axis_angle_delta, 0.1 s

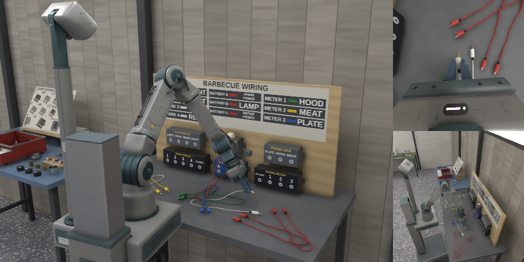R 460 -299 84, 5 -51 -86, -100 -9 0, 12. Camera -1039 -738 773, 88 40 -27, 41 -91 -2

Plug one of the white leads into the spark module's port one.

position: -0.5 3.5 5.8; rotation: 0.01 0.00 1.00 6.5; gripper: 0.1
